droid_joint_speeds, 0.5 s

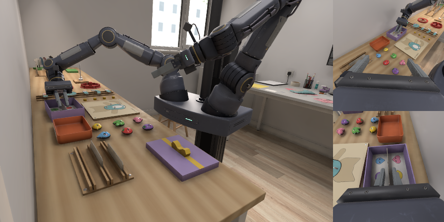R joints 31 57 -8 52 33 84 54, 565 -372 822, 11 74 -67, 99 -15 0, 20. L joints -14 -2 -11 131 59 33 70, 392 76 1022, 45 -72 -53, -87 -49 -6, 110. Torso joints 450. Base. Camera 869 554 1115, -70 -64 -32, -69 72 7

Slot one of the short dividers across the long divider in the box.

[-0.14, -0.26, 0.00, 0.13, -0.01, 0.06, 0.17, 0.78, 0.00, 0.00, 0.00, 0.00, 0.00, 0.00, 0.00, 0.00, 0.000, 0.000, 0.000, 0.000]
